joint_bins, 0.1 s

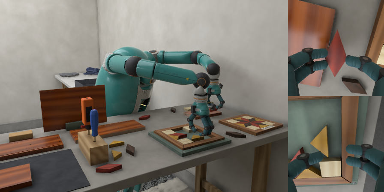R joints 95 59 -84 59 98 -79 49, 615 -351 50, 0 -2 -100, 87 -50 1, 38, tips 0 -30 130, 12 25 131, -12 25 131. L joints 104 36 -85 73 -89 84 38, 564 74 62, 4 11 -99, 93 -38 -1, 29, tips 0 25 130, 12 -21 131, -12 -21 132. Torso joints 448. Base. Camera 923 -1303 432, -51 83 -21, 85 52 -1

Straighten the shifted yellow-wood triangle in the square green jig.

128 128 128 128 128 128 128 94 128 128 128 128 128 128 128 128 128 128 128 128 128 128 128 128 28 128 128 128 128 128 128 128 128 128 128 128 128 128
